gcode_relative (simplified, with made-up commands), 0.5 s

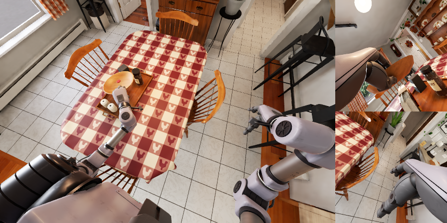R 520 -205 1167, 0 0 -100, 100 0 0, 96, tips 15 -12 123, 26 105 124, 5 106 125, -16 106 122, -40 102 103. L 423 473 1024, 48 61 -63, -40 -49 -77, 0, tips 16 -35 123, 21 -50 124, 5 -46 123, -11 -45 121, -29 -52 109. Base. Head 30 67. Camera 210 29 1632, 34 19 -92, 50 -87 0

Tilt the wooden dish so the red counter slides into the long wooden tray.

T2 G91 G1 X-0.2 Y0.4 Z0.6 A0.1 B-0.2 C0.0 S0.0
T2 M100 (thumb) -1.1 0.1 0.0
T2 M100 (little) -0.1 1.4 -0.5
M100 (base) -2.5 -2.0 0.1
